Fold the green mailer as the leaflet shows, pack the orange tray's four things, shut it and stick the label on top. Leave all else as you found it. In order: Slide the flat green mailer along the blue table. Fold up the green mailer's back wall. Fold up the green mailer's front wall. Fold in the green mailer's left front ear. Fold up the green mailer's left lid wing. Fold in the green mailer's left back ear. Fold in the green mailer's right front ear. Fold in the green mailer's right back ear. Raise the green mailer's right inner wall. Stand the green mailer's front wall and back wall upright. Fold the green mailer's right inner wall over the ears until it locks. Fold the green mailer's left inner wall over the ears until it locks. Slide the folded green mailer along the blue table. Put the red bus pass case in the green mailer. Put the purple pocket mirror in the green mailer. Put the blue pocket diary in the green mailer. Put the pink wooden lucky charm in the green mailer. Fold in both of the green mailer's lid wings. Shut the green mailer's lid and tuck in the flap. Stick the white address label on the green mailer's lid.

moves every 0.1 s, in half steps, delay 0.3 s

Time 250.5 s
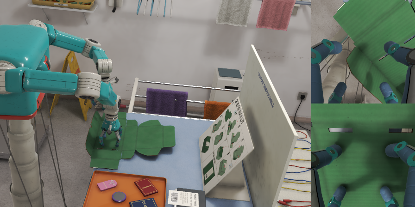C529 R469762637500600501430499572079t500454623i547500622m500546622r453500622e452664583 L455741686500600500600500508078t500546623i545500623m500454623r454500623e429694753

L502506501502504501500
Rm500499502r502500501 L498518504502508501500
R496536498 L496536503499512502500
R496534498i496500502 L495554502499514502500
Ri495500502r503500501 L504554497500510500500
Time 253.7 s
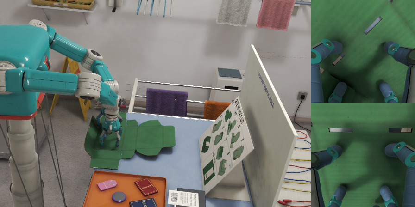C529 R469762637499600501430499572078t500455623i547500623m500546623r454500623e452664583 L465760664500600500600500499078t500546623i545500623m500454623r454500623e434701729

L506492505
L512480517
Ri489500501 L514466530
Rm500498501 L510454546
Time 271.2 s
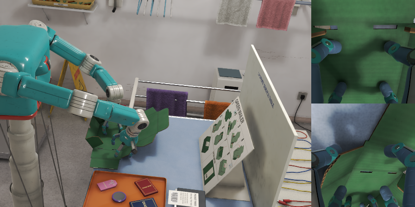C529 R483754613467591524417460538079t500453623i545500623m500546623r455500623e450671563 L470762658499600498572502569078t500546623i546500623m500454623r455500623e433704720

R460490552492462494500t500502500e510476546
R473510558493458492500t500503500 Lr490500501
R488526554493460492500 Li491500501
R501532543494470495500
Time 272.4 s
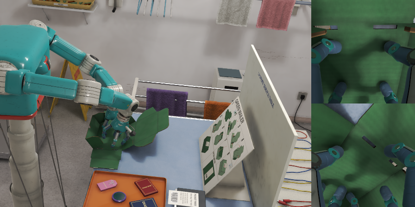C529 R473757631471596501404471502076t500456624i545500623m500546623r455500623e452669580 L470762658499600499572501569078t500546623i546500623m500454623r454500623e433704720

R497462462t500498500
R498454447e498454447
R499454441e495454448 Lr489500500
R502466452t500500499
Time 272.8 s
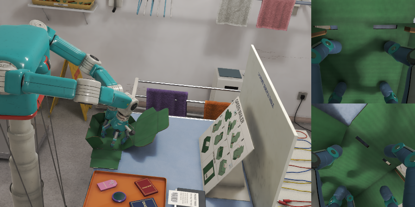C529 R472752626471596501404471502078t500454624i545500623m500546623r455500623e452665574 L470762658499600499572501569078t500546623i546500623m500454623r454500623e433704720

R503478468t500501500
R502490483
hold
hold
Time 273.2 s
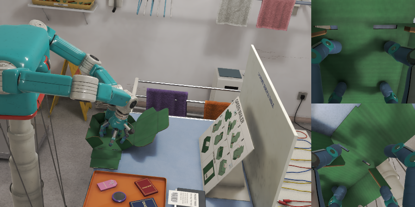C529 R472744616471596501404471502079t500454623i545500623m500546623r455500623e451658565 L470762658499600499572501569078t500546623i546500623m500454623r453500623e433704720

Li489500500m500499500r491500500
R503500499
R500496491
R498490481 Lr492500501
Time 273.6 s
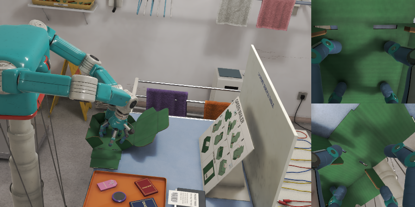C529 R472744616471596501404471502078t500455623i545500623m500546623r455500623e451657564 L470762658499600499572501569078t500546623i546500623m500454623r453500623e433704720

R492486471501498494500 Lm500499501
R486488466502494483500
R479494467502492470500 Lr493500501
R473502473504490457500e478448460
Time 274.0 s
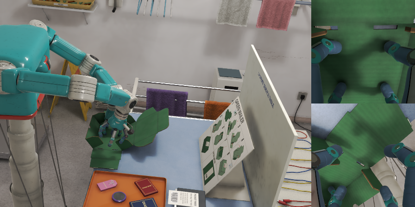C529 R471742612473596501404473501078t500455623i545500623m500546623r455500623e449655560 L470762658499600499572501569078t500546623i546500623m500454623r453500623e433704720

R470508480505486451500e479448471 Li489500501
R468510484505484451500 Lr494500502
R465510485506484454500 Lm500499502
R468510484506486454500e485526450
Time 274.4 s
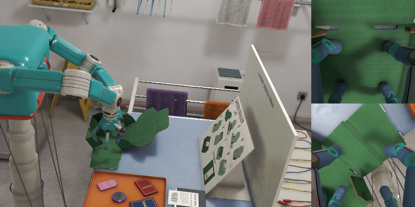C529 R466743606501600502400502494078t500455623i545500623m500546623r455500623e445645552 L470762658499600499572501569078t500546623i546500623m500454623r453500623e433704720

R471512483507486452500e483562440
R471514481506486449500 Lr495500501
R470516485506486449500 Lm500499501
R475520487507486452500
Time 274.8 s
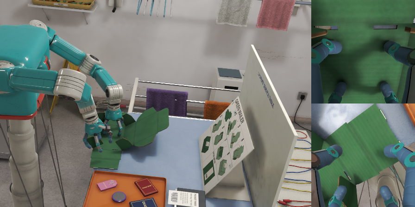C529 R459745603535593508408536484078t500455623i545500623m500546623r455500623e442649543 L470762658500600499572501569078t500546623i546500623m500454623r453500624e433704720

R483530489506490462500
R491546491504494475500 Lr496500501
R504554497502496487500
R516552499 Lr496500500
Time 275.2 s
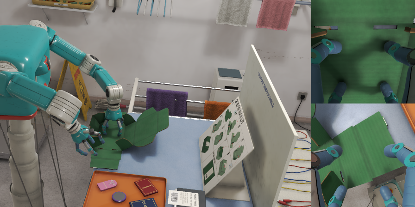C529 R453749600563576516427565479078t500455623i545500623m500546623r455500623e439666536 L470762658500600499572501569078t500546623i546500623m500454623r453500624e433704720

R529534497
R537508494500502504500 Lr497500500
R539474493497506510500 L497530501
R534446490496512516500 Li488500500
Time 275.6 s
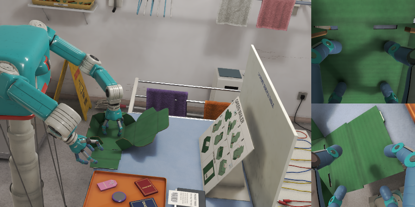C529 R456759599567572518431569478078t500455623i545500623m500546623r455500623e438675536 L470762658499600499572501569078t500546623i546500623m500454623r453500623e433704720

R525426499496516521500
R519418512496518525500e512402522 Lr498500501
R517420533497520528500m500498500e518406540
R515430555500522527500e522424558
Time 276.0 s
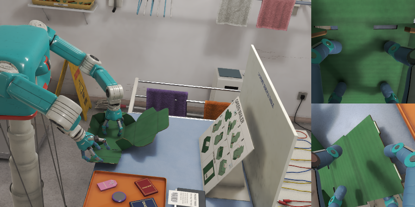C529 R462750598560579511423561483079t500455623i545500623m500547623r455500623e439662536 L470762658499600499572502569078t500546623i546500623m500454623r453500623e433704720

R512444569499520524500m500497500 Lm500500501r499500501
R509458579501518521500
R508474582501516516500m500497500
R506488581501510512500m500497500 Lr500500501
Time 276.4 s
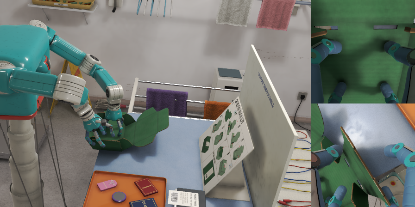C529 R464735608545589502411545494079t500455623i545500623m500547623r455500623e444645548 L470762658499600499572502569078t500546623i546500623m500454623r453500623e433704720

R506496568501506507500
R503500547
R503502521
R502500501 Lr501500501
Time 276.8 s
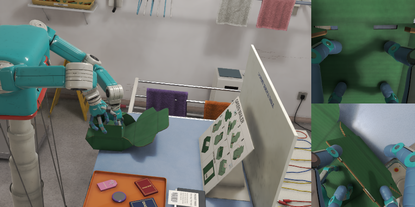C529 R465732625537593499407537501077t500455623i545500623m500545623r455500623e448644564 L470762658499600499572502569078t500546623i546500623m500454623r453500623e433704720

R502500474
R501500445t500501500i499500500m500498500r501500500
R496506419t500509500i491500500m500491500r509500500
R491516403t500512500i488500500m500488500r512500500 Lr502500501
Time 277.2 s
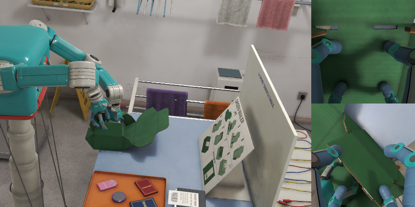C529 R465732625537593499407537502076t500455623i545500623m500544623r455500623e449644564 L470762658499600499572502569078t500546623i546500623m500454623r453500623e433704720

R479524404t500512500i488500500m500488500r512500500
R464528412t500512500i488500500m500489500r512500500
R444522442502508505500t500510497i487500497m500488497r513500497 Lr503500501
R430510478504516513500t500523490i468500486m500469486r532500486e491506482 Lm500500501
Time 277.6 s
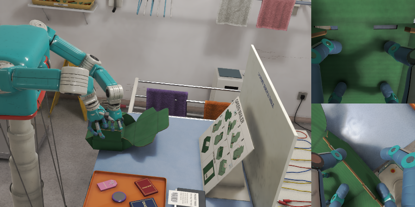C529 R462735607537593499407537502056t500465624i536500623m500534623r464500623e443645547 L470762658499600499572502569078t500546623i546500623m500454623r453500623e433704720

R426496518509526518500t500502500i497500500m500498500r503500500e508502511 Lm500500501
R429488551512534522500t500508498i489500497m500489497r511500497e523504539 Lm500500501
R442488574512540520500t500490505i513500506m500514506r487500506 Lm500500501r504500501
R463494591511542510500 Lm500500501
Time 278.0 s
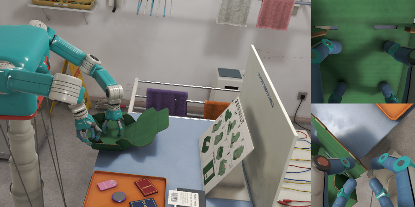C529 R447737601530595499406530514016t500483618i514500617m500513617r487500617e441646542 L470762658499600499572501569078t500546623i546500623m500454623r453500623e433704720

R481502600512544499500 Lm500500501
R494510605513544488500 Lm500500501
R501516604514542480500m500502501 Lm500500501r505500501
R505520597514538473500 Lm500500501
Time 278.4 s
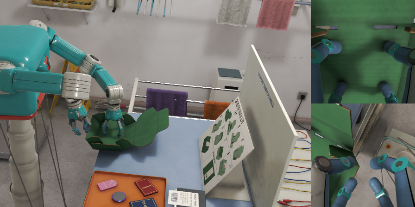C529 R438736619523597499413521544037t500474623i525500622m500525622r476500622e449652559 L470762658499600499572502569078t500546623i546500623m500454623r453500623e433704720

R506518577511530474500 Lm500501500
R507512553507522481500 Lm500501500
R505506530505512489500 Lm500501500
Lm500500501r506500501
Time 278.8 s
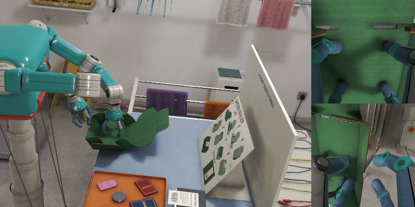C529 R438740640539592499432529568040t500473623i526500623m500527623r474500623e452662583 L470762658499600499572501569078t500546623i546500623m500454623r453500623e433704720

hold
R504500497500500500500 Li487500500
hold
R503506499 Lr507500501
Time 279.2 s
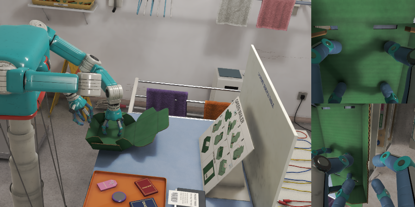C529 R439741644543590499438531572040t500473623i526500623m500527623r474500623e452664587 L470762658500600499572501569078t500546623i546500623m500454623r453500623e433704720

R503514499
R505528498
R510540498t500501500m500499500
R514546498t500505500i496500500m500495500r504500500 Lr508500501
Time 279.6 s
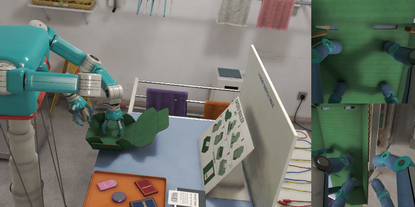C529 R439742644544590499438531572040t500473623i526500623m500527623r474500623e452666588 L470762658500600499572501569078t500546623i546500623m500454623r453500623e433704720

R519544498
R519536498t500505500i496500500m500495500
R519526498t500505500i496500500m500495500r504500500 Lm500501501
R516516499t500505500i496500500m500495500r504500500 Lr508500500
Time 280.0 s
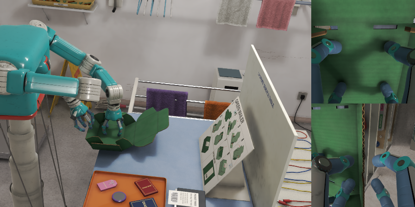C529 R441752643543590499438531572034t500477623i524500623m500524623r476500623e451672588 L470762658500600499572501569078t500546623i546500623m500454623r453500623e433704720

R510508498t500505500i496500500m500495500r504500500 Lr509500500
R505502498t500505500i495500500m500494500r504500500
Rt500505500i495500500m500494500r504500500
Rt500505500i495500500m500494500r504500500
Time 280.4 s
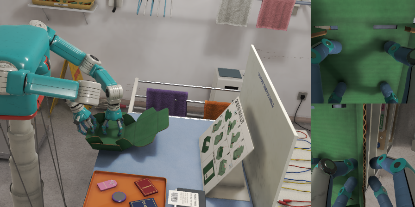C529 R444756643543590499438530572023t500482623i520500623m500519623r480500623e451674587 L470762658500600499572501569078t500546623i546500623m500454623r453500623e433704720

Rt500505500i495500500m500494499r504500500
Rt500505500i495500500m500494499r504500500 Lr510500500
Rt500501500i495500500m500494500r504500500
Ri495500500m500495500r504500500
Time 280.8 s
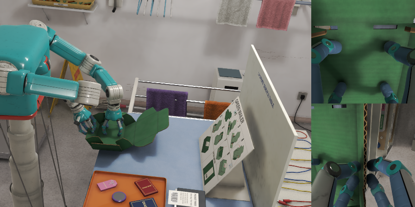C529 R444756643543590499438531572011t500488624i515500623m500512624r484500623e451674587 L470762658499600499572501569078t500546623i546500623m500454623r453500623e433704720

Rt500499499i495500500m500500499r505500500
Ri495500500m500501499r505500500 Li486500500r510500500
Ri494500499r501500500
Rt500507497i491500495m500489495r508500495 Lr511500500
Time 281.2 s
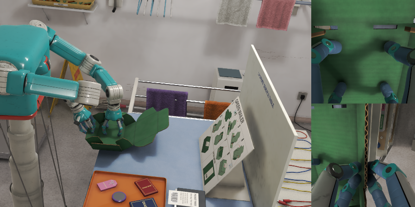C529 R444756643543590499438530572007t500488624i510500624m500509624r488500623e451674587 L470762658499600499572501569078t500546623i546500623m500454623r453500623e433704720

Rt500517491i478500484m500476485r522500485
Rt500524483i468500471m500466472r532500473
Rt500523483i467500469m500466471r533500471
Rm500467471
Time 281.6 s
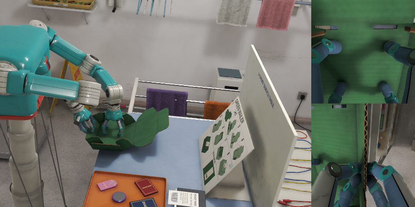C529 R444756643543590499438531572004t500491622i507500623m500508623r490500623e451674587 L470762658499600499572501569078t500546623i546500623m500454623r454500623e433704720

Ri468500471
R503498499 Lr511500500
R505498498498500504500
R510496498499500511500 L497528501
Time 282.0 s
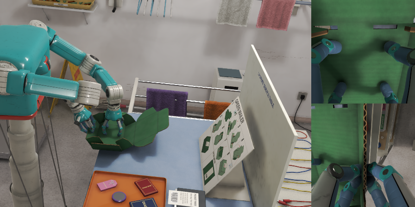C529 R444756643544590500438531572001t500492622i506500622m500506622r491500622e451674587 L470762658499600499572501569078t500546623i546500623m500454623r454500623e433704720

R516494499500500518500e504482484 L497526501
R521494497501500530500 L499516502r511500500
R524496497501500538500 L501502503i486500500r511500500
R524498497500500540500 L505480503500498500500
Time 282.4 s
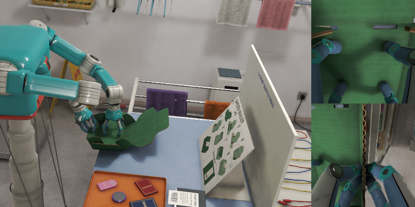C529 R445755643538593499436527572001t500492622i506500622m500506622r491500622e451672585 L470762657499600499572501569078t500546623i546500623m500454623r454500623e433704720

R522500496500500540500 L509456505499496502500i496500500r503500500
R516500499502500537500 L512442504492488507500i508500500r494500500
R512502499501500530500 L509442505484478514500i512500500m500499499r491500500
R507504499501500521500i469500472r532500472 L507448504477468524500r491500500
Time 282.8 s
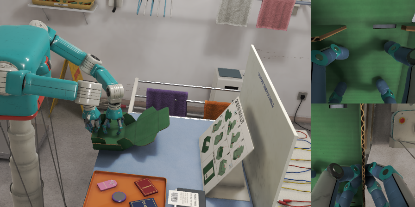C529 R449754643510599500431507572001t500492622i506500622m500506622r491500622e452670578 L471758658498600499571502570077t500546623i533500623m500455624r464500623e434702721

L505458507471462530500
L504460506468456533500i503500500
L501462507468454533500
R498504499 L503462508467454535500
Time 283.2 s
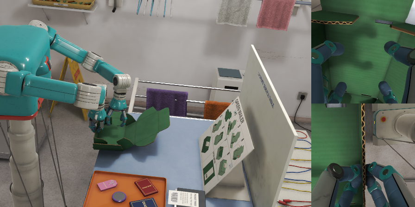C529 R451754643495600501430496572001t500492621i506500622m500506622r491500622e452671576 L473747659484597481552525582078t500546623i544500623m500454623r456500623e434701724

L504466509467456535500
L509472513465456534500
L515476519466456532500
L521482524468456533500e477524527
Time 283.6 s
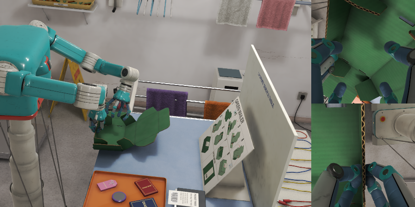C529 R451754643495600501430496572001t500492621i506500622m500506622r491500622e452671576 L473739660472583451514554583078t500546623i545500623m500454623r455500623e431705730

L524484523468456533500
L523484525467456535500
L523486525467456535500
L523488525467454535500
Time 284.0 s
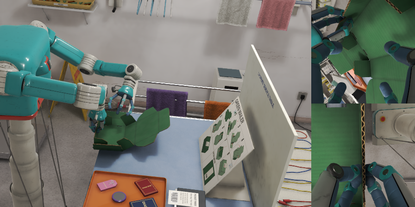C529 R451754643495600501430496572001t500492621i506500622m500506622r491500622e452671576 L478734664475560424472571565078t500546623i545500623m500454623r455500623e426711735

L522488522468454533500
L523496516466456532500
L525506513466456532500
L527512509468456533500
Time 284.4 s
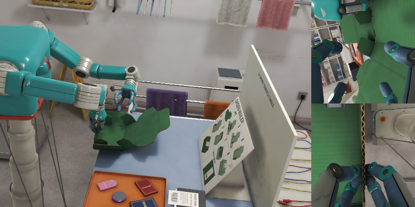C529 R451754643495600501430496572001t500492621i506500622m500506622r491500622e452671576 L484731669492535407437571532078t500546623i545500623m500454623r455500623e419719738

Ri469500473m500467470 L526514506471460530500
L520514501477468524500
L513510500483478516500
L506504501491488509500
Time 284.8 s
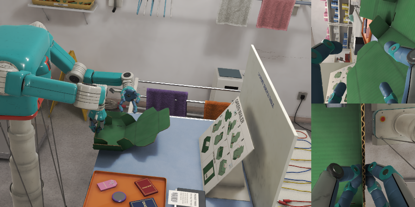C529 R451754643495600501430496572001t500492621i506500622m500506622r491500622e452671576 L490733671516512402417556493078t500546623i545500623m500454623r455500623e410727735

hold
hold
hold
hold
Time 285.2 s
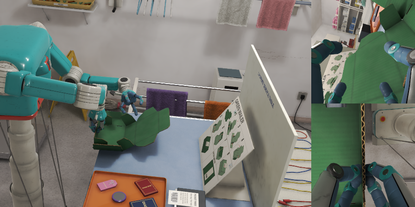C529 R451754643495600501430496572001t500492621i506500622m500506622r491500622e452671576 L493734671526506404414548480078t500546623i545500623m500454623r455500623e407730733

L498496499
L495494497
hold
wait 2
L499502497
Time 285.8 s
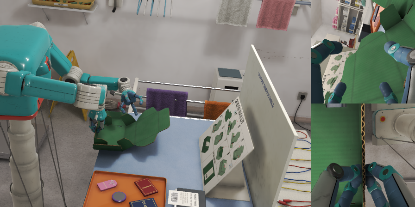C529 R451754643495600501430496572001t500492621i506500622m500506622r491500622e452671576 L492734671526507404414548480078t500546623i545500623m500454623r455500623e407730733

R498504499499502502500 L498504495
R500504500 L496510489501500498500
L495514484
R502504501 L493516483
